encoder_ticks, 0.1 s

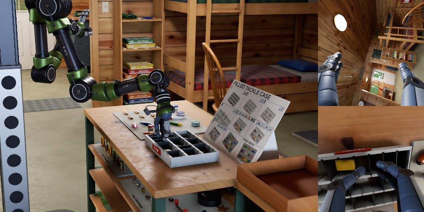R joints 36 13 94 -27 -86 -129, 458 -537 67, 0 11 -99, 0 99 11, 25, tips 0 -22 145, 12 21 146, -12 21 146. L joints 48 -6 143 0 -70 0, 410 586 433, 64 71 29, 19 22 -96, 126, tips 0 75 145, 12 -74 147, -12 -74 147. Torso joints 685. Base. Camera -250 -2331 718, 35 90 -26, 93 -36 1
2455,2201,3116,1746,1068,580,25,0,-22,145,12,21,146,-12,21,146,2597,1976,3679,2051,1251,2045,126,0,75,145,12,-74,147,-12,-74,147,685,0,0,2048

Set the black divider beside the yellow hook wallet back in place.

2455,2202,3121,1747,1061,577,25,0,-21,145,12,20,146,-12,20,146,2597,1976,3679,2051,1251,2045,126,0,75,145,12,-74,147,-12,-74,147,685,0,0,2048
